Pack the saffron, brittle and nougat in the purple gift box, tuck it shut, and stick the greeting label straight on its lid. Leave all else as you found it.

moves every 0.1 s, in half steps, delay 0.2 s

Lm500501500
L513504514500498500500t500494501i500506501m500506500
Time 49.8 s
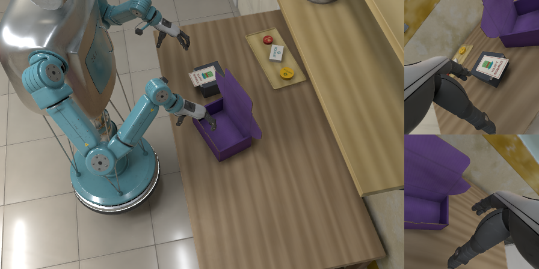C558 R482818461500600500600500491096t515488623i521606624m504606625e409805422 L457837569500600500400500510096t515512623i521394624m504394625e382827607

L531508534500494500500t500489501i500511501m500512500
L550512555500492500500t500492501i500507501m500512500
L562516569500490500500t500494500i500505500m500505500
L566518576500490500500t500498500i500501500
L568518576500488500500t500489501i500507501m500502500
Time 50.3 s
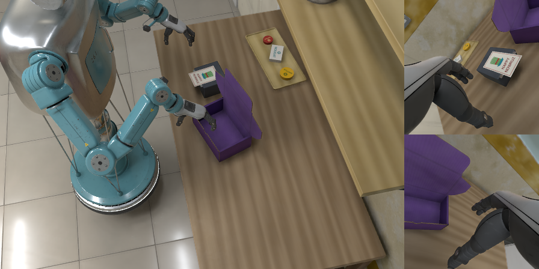C558 R482818461500600500600500491096t515488623i521606624m504606625e409805422 L466839580500600500400500504082t515502624i521404626m504406625e386826610

L568518576500488498500t500498500i500502500m500502500
L566518574500488498500t500494500i500503500m500502500
L566518574500488500500t500487500i500508500m500505500
L568518576500490500500t500503500i500499500m500501500
L562518569500490498500m500499500
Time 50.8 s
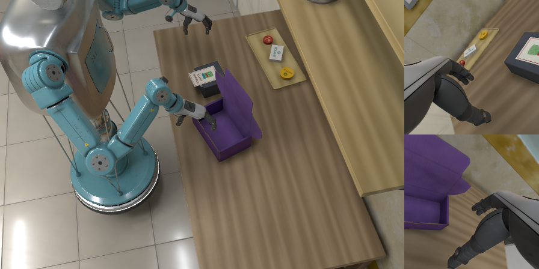C558 R482818461500600500600500491096t515488623i521606624m504606625e409805422 L483844598500600499400500494072t515495625i521409626m504407625e393823615

L550514557502490499500i500495499
L531508534
L513502514
hold
hold
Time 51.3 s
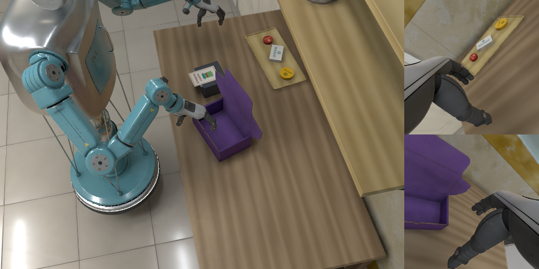C558 R482818461500600500600500491096t515488623i521606624m504606625e409805422 L496847613499600500401499487076t515499625i521408625m504408625e403820617

hold
B502501495
B508503483
B515506468
B522508453
B528510442
